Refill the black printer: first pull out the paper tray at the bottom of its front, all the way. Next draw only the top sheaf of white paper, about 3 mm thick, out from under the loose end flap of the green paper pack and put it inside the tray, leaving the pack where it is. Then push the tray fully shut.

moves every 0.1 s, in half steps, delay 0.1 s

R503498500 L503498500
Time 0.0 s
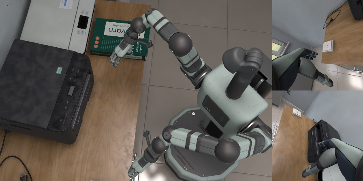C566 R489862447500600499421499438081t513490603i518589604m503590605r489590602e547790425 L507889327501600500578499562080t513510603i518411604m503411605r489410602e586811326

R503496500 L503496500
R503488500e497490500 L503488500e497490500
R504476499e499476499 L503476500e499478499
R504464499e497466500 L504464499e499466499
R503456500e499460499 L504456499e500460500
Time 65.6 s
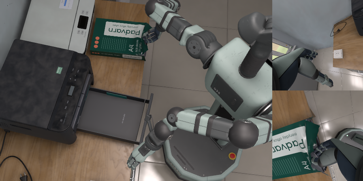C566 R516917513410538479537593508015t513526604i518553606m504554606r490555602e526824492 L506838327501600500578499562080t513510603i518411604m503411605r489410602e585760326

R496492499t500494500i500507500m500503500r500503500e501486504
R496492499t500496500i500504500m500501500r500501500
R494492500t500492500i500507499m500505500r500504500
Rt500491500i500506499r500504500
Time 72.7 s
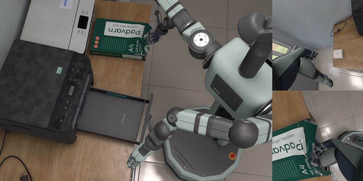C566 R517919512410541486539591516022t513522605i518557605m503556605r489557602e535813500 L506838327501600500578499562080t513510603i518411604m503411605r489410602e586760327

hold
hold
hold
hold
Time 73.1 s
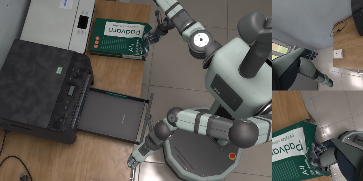C566 R517919512410542488540590516022t513522605i518556605m503556605r489557602e534813500 L506838327501600500579499562080t513510603i518411604m503411605r489410602e586760327

hold
R496494504500498494500t500499500i500501500m500501500r500501500
R493494504499498487500e416526442
R490498498498496480500t500498500i500502500m500502500r500502500e412540426
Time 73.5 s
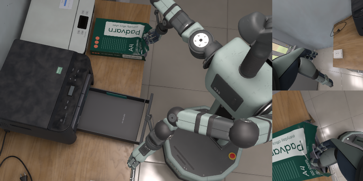C566 R517919513411545487542589517023t513522605i518557605m503557605r489558602e531814498 L507838327501600500578500562080t513510603i518411604m503411605r489410602e586760327

R484496498498494480500e430528434
R484496501495488483500e462514461
R487496504489484488500t500498500e492508489
R491496506487480493500e510500510
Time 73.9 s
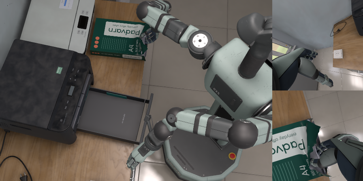C566 R514919512419555481553583517025t513521605i518559606m503558605r489559602e517819485 L506839327501600500579499562080t513510603i518411604m503411605r489410602e586761327

R494498506490482496500e514498514
R496498504493490498500
R499498501497496500500t500498500
Ri499498499
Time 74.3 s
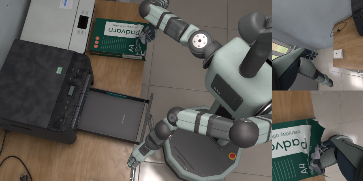C566 R513919513424556468554582516026t512520605i518560606m503559605r489559602e519819487 L507838327501600500578499562080t513510603i518411604m503411605r489410602e586760326

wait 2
Ri500498500
hold
Ri501497500
Rt500501500i501498500m500499500r500498500
R509502497496500504500t500503500r500496500
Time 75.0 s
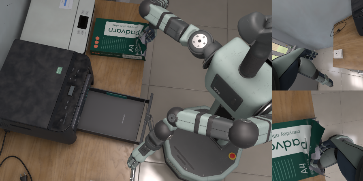C566 R513919513424556468554583517026t512520604i517559605m503559605r489559602e519819487 L506838327501600500578499562080t513510603i518411604m503411605r489410602e586760326

R508502500490500510500t501510498i500495499m500497499r500494500
R510498504486500514500t500502500i500497500m500498500r500499500e609450584
R507496504483500517500t501506498i500496499m500498499r500497500
R513502499480500517500t500496501i500501500m500501500r500499500
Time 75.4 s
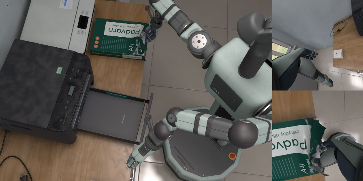C566 R513919513420548464547588511018t512525604i518557605m503556605r489556603e530814497 L506839327501600500578499562080t513510603i518411604m503411605r489410602e586760326

R513504499480500517500t500499501i500497500m500498500
R510502499481500515500t501505499i500496499r500496499
R508502500486500514500t501499500i500501500m500501500r500498499
R508500500491500508500t501500500i500499500m500499500r500500499
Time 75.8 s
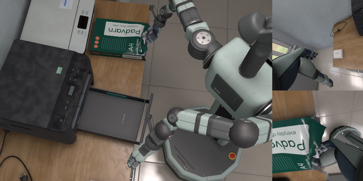C566 R515919513415532458536593498015t512527604i518554605m503554605r489553602e551815506 L506838327501600500578499562080t513510603i518411604m503411605r489410602e586760326

R506498500496500504500t501509498i499494499m500497499r500498500
R504498499t502521492i499487496m500493498r500497500
Rt500498501i500499500m500499500r500501500
hold
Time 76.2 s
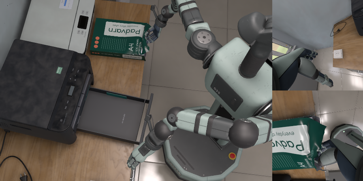C566 R515919514414529457534594496001t514537601i517550604m503551604r489551602e556818507 L506838327501600500578499562080t513510603i518411604m503411605r489410602e586760327

Rt499486504i501505502
Rt499490502m500502501
Rm500501500
Rt500495501
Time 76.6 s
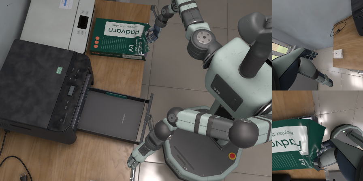C566 R515919514414529457534594496018t513524605i518555606m503554605r489554602e556818507 L506838327501600500578499562080t513510603i518411604m503411605r489410602e586760327

Rm500499500
Rt500498500
Rt500499500i499499499
Rt499500500
hold
Rt500501500i500499500
hold
R500498500i501500500m500499500
R497498500t500504500i500497500m500496500r500497500
Rt500505500i500495500m500495500r500495500
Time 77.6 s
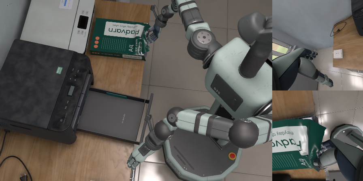C566 R515919514414529457534594496017t512524605i518554605m503554605r489554602e556818507 L506838327501600500578499562080t513510603i518411604m503411605r489410602e586760327

Rt500505500m500494500
Rt500505500i500494500m500494500r500495500
Rt500504500i500494500m500494500r500495500
Rt500504500i500494500m500494499r500495500
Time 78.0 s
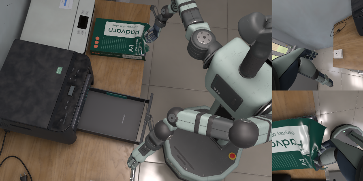C566 R515919514414529457534594496006t513530604i518550606m503548606r489549602e556818507 L506838327501600500578499562080t513510603i518411604m503411605r489410602e586760327

Rt500505500i500493499m500493499r500495500
Rt500506500i500493499m500493499r500495500
R501498499t501504500i500492498m500492499r500495500
Rt501506498i499496499m501496498r500495500
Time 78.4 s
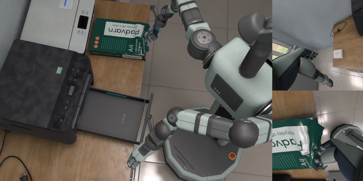C566 R515919514414529457534594496001t512531605i518546606m503545607r489544602e556818507 L506838327501600500578499562080t513510603i518411604m503411605r489410602e586760327

Rt501514495i499492497m501494496
Rt502522493i498488496m501492496
Rt502525491i498486494m501490495
hold
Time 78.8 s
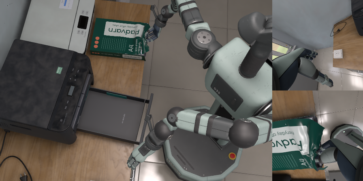C566 R515919514414529457534594496000t512531606i518544606m503544607r489538602e556818507 L506838327501600500578499562080t513510603i518411604m503411605r489410602e586760327

hold
hold
R504496499499500496500
R510494499497502489500
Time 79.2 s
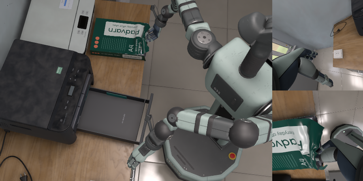C566 R515919514414529457534594496000t512533606i514544606m503544607r489538602e556818507 L507838327501600500578499562080t513510603i518411604m503411605r489410602e586760327

R518490499498504480500
R524486499496504473500
R527486499496504470500
R527484499495504469500
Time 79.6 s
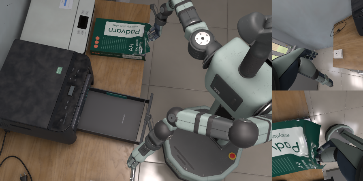C566 R518918514418539458546589493000t512533606i514544606m503544607r489538602e550813506 L506838327501600500578499562080t513510603i518411604m503411605r489410602e586760327

R527484499493506470500
R526486498495506472500
R518488499496504479500
R516492499499502484500
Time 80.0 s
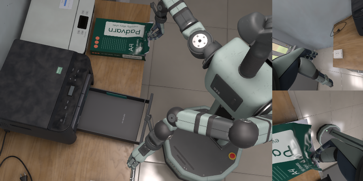C566 R524916513428556459566574488000t512533606i514544606m503544607r489538602e540810502 L506838327501600500578499562080t513510603i518411604m503411605r489410602e586760326

R508494500499502493500
R506496500
R504496501500500500500
hold
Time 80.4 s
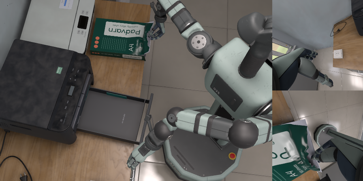C566 R525916513431559459569571486000t512534606i514544606m503544607r489538602e537810501 L506838327501600500578499562080t513510603i518411604m503411605r489410602e586760326

R503498500
R503496500
R508486500500504497500
R516474502500506494500
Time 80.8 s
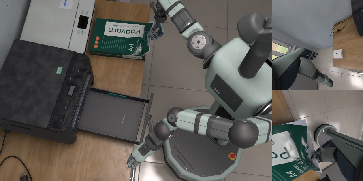C566 R525916513431560459569571487000t512534606i514544606m503544607r489538602e536810501 L506838327501600500578499562080t513510603i518411604m503411605r489410602e586760326

R521466499499508490500e440548461
R526460495497510489500e444554459
R521456490495510489500e467522474
R519458493496508493500e485488490
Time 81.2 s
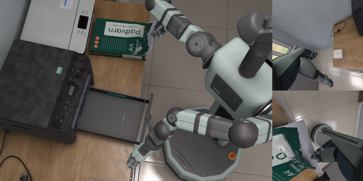C566 R529909513434565463574565481000t513534606i514544606m503544607r489538602e526817494 L506839327501600500579499562080t513510603i518411604m503411605r489410602e586760326

R518462496496508493500e493476498
R517466497497506494500e496474501
R516468496499506493500e497474500 Le496502504
R513468496497506494500e496474499
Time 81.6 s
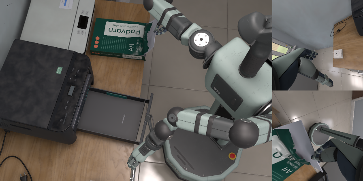C566 R532902512435568465576560476000t513534606i514544606m503544607r489538602e524814492 L507838327501600500578499562080t513510603i518411604m503411605r489410602e586760326

R507468496e497472500
R504468499499500499500e496470499
R503466500499500499500e497468497
R503466500e497470497
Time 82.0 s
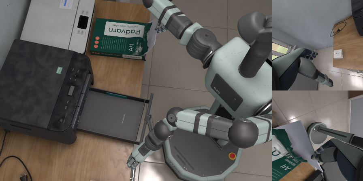C566 R533895512437569465577558474000t513534606i514544606m503544607r489538602e523808492 L506838327501600500578499562080t513510603i518411604m503411605r489410602e585760326

R503462500500502500500e499470496
R499444499e499454493
R497422500e500434489
R496408499e506420486
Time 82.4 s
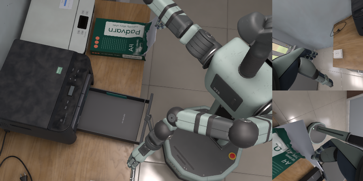C566 R532888512436569466577558473000t513534606i514544606m503544607r489538602e523800491 L506838327501600500578499562080t513510603i518411604m503411605r489410602e586760327

R493404496e507420482
R485400490e510410470
R478398483e519400462
R471398475e529394455
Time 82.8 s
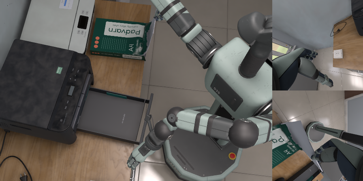C566 R530868511436569466577558474000t513534606i514544606m503544607r489538602e524782486 L506838327501600500578499562080t513510603i518411604m503411605r489410602e586760326

R465406470e535398450
R450430457499498501500e521424447
R433458445500498503500
R419482436501496504500
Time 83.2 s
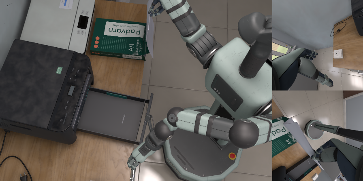C566 R520848503436569466577558474000t513534606i514544606m503544607r489538602e529762475 L507838327501600500578499562080t513510603i518411604m503411605r489410602e586760327

R415492432500494506500
R413494431500494506500
R415492432500496506500
R416492431501496504500e482494453
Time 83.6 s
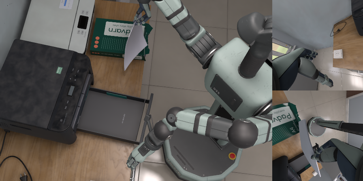C566 R501847488436567464576561478000t513534606i514544606m503543607r489538602e525757463 L506839327501600500578499562080t513510603i518411604m503411605r489410602e585760327

R416492431503496506500e481498454
R416492431501496507500e484500460
R418494429500496506500
R428496422501496504500
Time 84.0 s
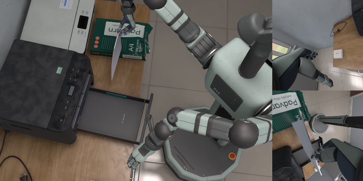C566 R483845473435566462575563480000t513534606i514544606m503543607r489538602e522756453 L506838327501600500578499562080t513510603i518411604m503411605r489410602e586760327

R441496413e515480478
R455498402500498503500e535468499
R468498395e541470516
R474500392e533482526
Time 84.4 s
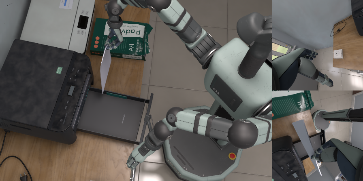C566 R471846454435565461574564482000t513534606i514544606m503543607r489538602e525752449 L506838327501600500578499562080t513510603i518411604m503411605r489410602e586760327

R471502392e521496539
R468502392e505512545
R468502392e487526544
R471502392e471538536
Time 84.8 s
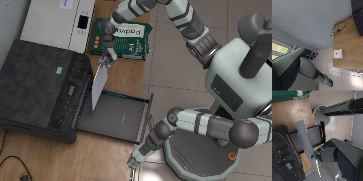C566 R465846434434565461574565482000t513534606i514544606m503543607r489538602e530750456 L507838327501600500578499562080t513510603i518411604m503411605r489410602e586760327

R472500393e457544522
R476498409e455544508
R483498428e460536496
R492498457e475524494
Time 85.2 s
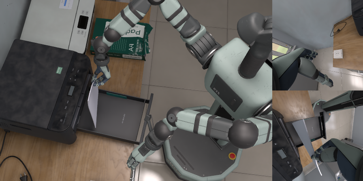C566 R458847410434565461574565482000t513534606i514544606m503543607r489538602e523758461 L506838327501600500578499562080t513510603i518411604m503411605r489410602e586760327

R500496483
hold
R504496501
hold
